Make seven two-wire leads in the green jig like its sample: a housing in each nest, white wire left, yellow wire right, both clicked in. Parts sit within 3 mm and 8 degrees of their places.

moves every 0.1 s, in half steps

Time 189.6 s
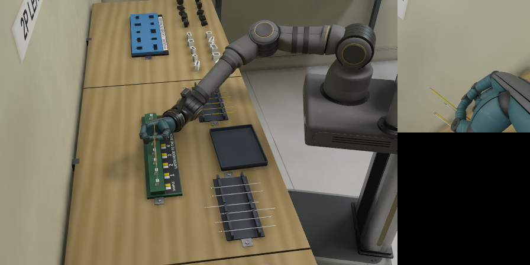C539 R473679462514484402401503485000t515533590i517542592m506537556e549658557

R500500500502500500500
R498502498506500498500
R498504494508500499500
R496504494508500499500
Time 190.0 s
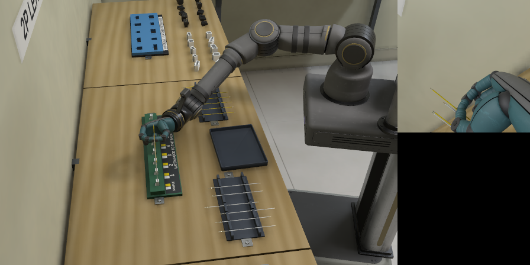C539 R473680462514486402401504485000t515533590i517542592m506537556e549657556

R498506496
R498506498
R500508500
R500508500
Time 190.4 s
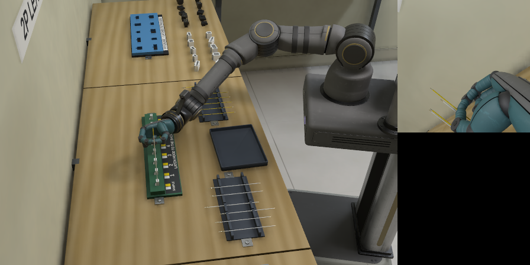C539 R473681461514488402401504485000t515533590i517542592m506537556e548657555

R500508502
R500508502
R500506502
hold
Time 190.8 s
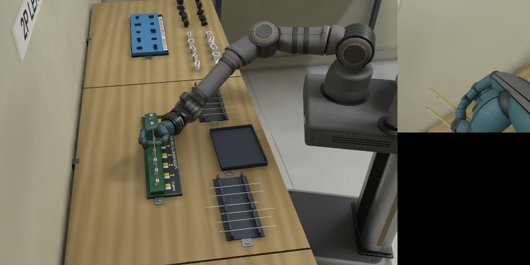C539 R473683461514488402401504486000t515533590i517542592m506537556e548658555

hold
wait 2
R502504500
R502508500
R502514502
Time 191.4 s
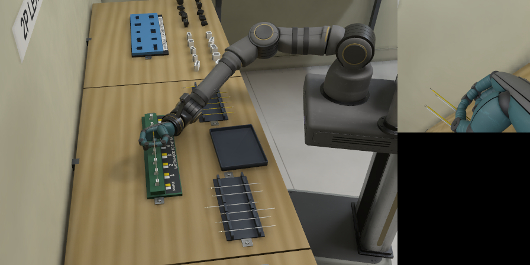C539 R473683461514488402401504486000t515533590i517542592m506537556e548658555

R500518502
R500520502t501504498i500496497
R500518500
Rm500500501
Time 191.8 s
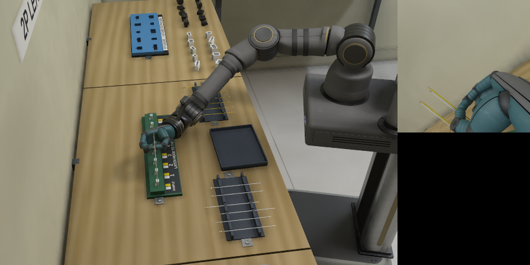C539 R473686461514488402401504486000t516533591i516542592m506537555e548660554

hold
hold
Rm500500501
hold
Rm499500501
Rt499504498
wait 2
R500502502t500502499i501498499
R500500502t501500500i500499500
Rt500499500i500501500
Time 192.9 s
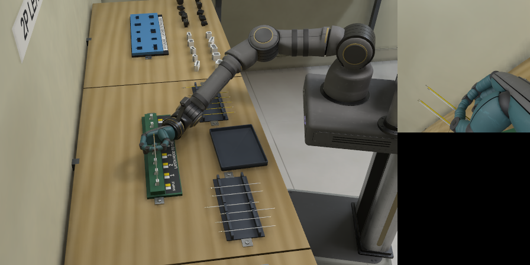C539 R473687461514489402401504486000t516533591i516542592m505537557e548660554

Rt500498500i500502500
Rt500497500i500503500
Rt499494500i498508500m500500502
R500492500t499494500i499509500
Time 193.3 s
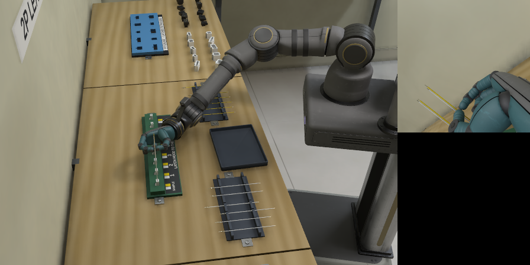C539 R473687461514489402401504486001t516529591i515548592m505536558e548660554

R502488500498500502500t499497500
R502484500496500502500m500500502
R502486502494500502500
R502490502m500500503
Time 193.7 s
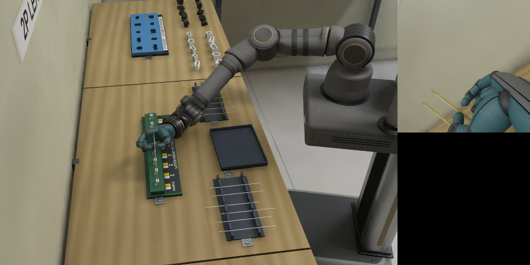C539 R473685461514486402401503485005t515527591i515553592m505536560e548660554

hold
hold
R500498502t500503500i500497500
Rt499505500i500495500
Ri500495500
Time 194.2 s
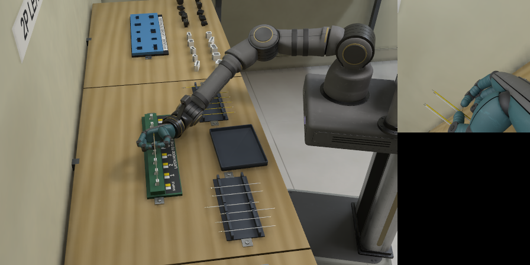C539 R473684461514486402401503485003t515528591i515551592m505536562e548660555

Rt500503500i501495500
Rt500502500i500495500
Rt500503500i500495500
Rt500503500
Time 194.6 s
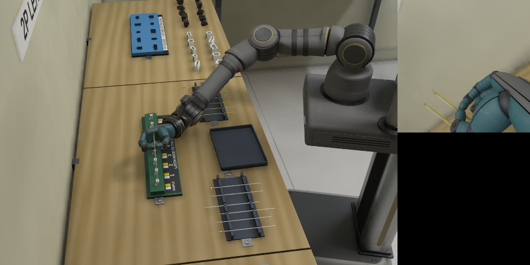C539 R473684461514486402401503485000t514532591i516545592m505536562e548660555

Rt500504500
Rt500501499i500498499
Rt501503498i501495497m500500498
Rt501504497i501494496m500500497
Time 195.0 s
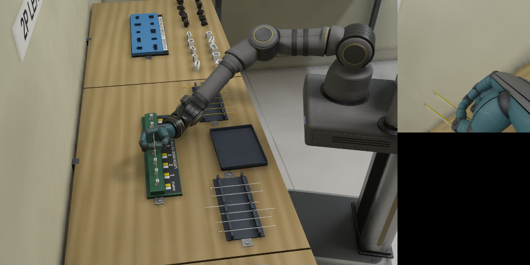C539 R473684461514486402401503485000t514534591i516543592m505536562e548660555

Ri501495497
Rm500500497
hold
Rm500500497
hold
Rt501506496i501494496m500500497
